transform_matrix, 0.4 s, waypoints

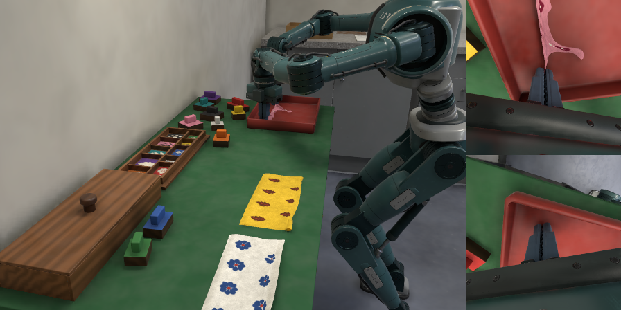R 465 -111 20, 0 1 -100, -87 -49 -1, 2. L 464 117 19, -1 -1 -100, -93 37 1, 2. Base. Camera 218 1477 490, 23 -89 -40, -97 -25 0
right matrix: 0.492 -0.870 0.002 0.465 -0.870 -0.492 0.013 -0.111 -0.010 -0.008 -1.000 0.020; gripper: 0.002
left matrix: -0.365 -0.931 -0.014 0.464 -0.931 0.365 -0.008 0.117 0.013 0.010 -1.000 0.019; gripper: 0.002
base: 0.000 0.000 0.000

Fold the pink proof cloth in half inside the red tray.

right matrix: 0.433 -0.901 -0.005 0.467 -0.901 -0.433 0.005 -0.124 -0.007 0.002 -1.000 0.019; gripper: 0.000
left matrix: -0.309 -0.951 -0.016 0.467 -0.951 0.309 -0.004 0.124 0.009 0.014 -1.000 0.019; gripper: 0.000
